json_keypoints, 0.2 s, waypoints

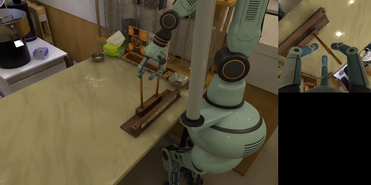R 148 291 241, 4 36 -93, 66 69 30, 40, tips 0 -28 147, 24 14 147, -24 14 147. Base. Camera -519 661 749, 69 -36 -63, -43 -90 3
{"arm": {"points": [142.9, 248.2, 352.7, 128.3, 270.7, 232.0, 167.3, 312.1, 249.7], "thumb": [0.0, -27.7, 146.7], "index": [24.4, 14.4, 146.6], "middle": [-23.7, 13.9, 146.8]}, "base": [0.0, 0.0, 0.000]}

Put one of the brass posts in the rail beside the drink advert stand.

{"arm": {"points": [142.7, 249.0, 353.0, 128.1, 270.3, 231.9, 167.5, 312.6, 249.8], "thumb": [0.0, -27.8, 146.7], "index": [24.7, 14.1, 146.7], "middle": [-24.5, 13.6, 147.1]}, "base": [-0.3, 0.4, 0.000]}
